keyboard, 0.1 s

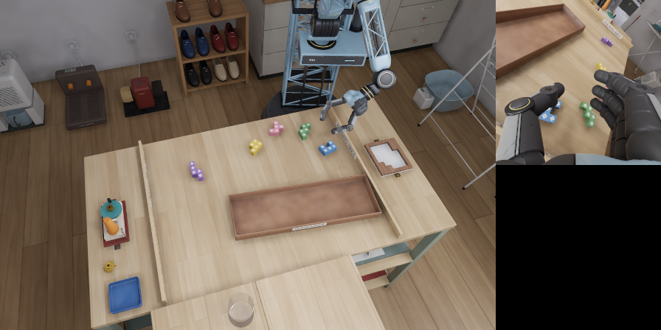R 354 1215 1062, -74 57 -37, -64 -40 66, 50, tips 0 -38 176, 30 36 178, 0 36 178, -30 36 178. Base. Camera 2241, 0 82 57, 100 0 0

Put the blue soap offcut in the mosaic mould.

> d2 f20 s6
